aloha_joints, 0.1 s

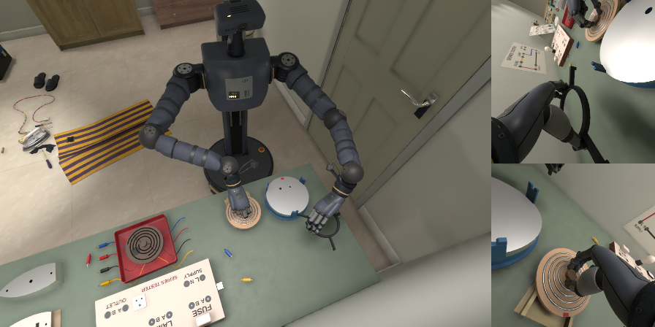R joints 88 31 -100 97 -130 59 -112, 609 -65 851, 4 1 -100, 98 22 4, 20, tips 15 33 125, 24 67 126, 7 69 126, -10 41 66, -21 39 60. L joints 73 30 -52 56 83 -65 -73, 747 223 934, 46 10 -88, -21 98 0, 96, tips 13 11 122, 22 -114 118, 5 -113 121, -12 -109 120, -28 -108 100. Torso joints 618. Base. Camera 1011 -133 1861, -52 10 -85, 17 98 1
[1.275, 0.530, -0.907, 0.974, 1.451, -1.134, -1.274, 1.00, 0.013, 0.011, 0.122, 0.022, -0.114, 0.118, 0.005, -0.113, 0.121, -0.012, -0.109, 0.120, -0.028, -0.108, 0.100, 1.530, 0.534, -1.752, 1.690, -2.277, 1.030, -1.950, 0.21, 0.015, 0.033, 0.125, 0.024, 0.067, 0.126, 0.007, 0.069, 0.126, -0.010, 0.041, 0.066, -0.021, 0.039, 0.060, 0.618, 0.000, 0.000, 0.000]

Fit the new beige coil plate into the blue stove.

[1.278, 0.528, -0.907, 0.970, 1.451, -1.135, -1.275, 0.99, 0.011, -0.008, 0.125, 0.021, -0.108, 0.120, 0.004, -0.102, 0.124, -0.012, -0.105, 0.122, -0.028, -0.109, 0.099, 1.527, 0.534, -1.755, 1.689, -2.283, 1.028, -1.948, 0.04, 0.015, 0.037, 0.125, 0.023, 0.066, 0.125, 0.007, 0.068, 0.126, -0.010, 0.041, 0.066, -0.021, 0.039, 0.060, 0.617, 0.000, 0.000, 0.000]
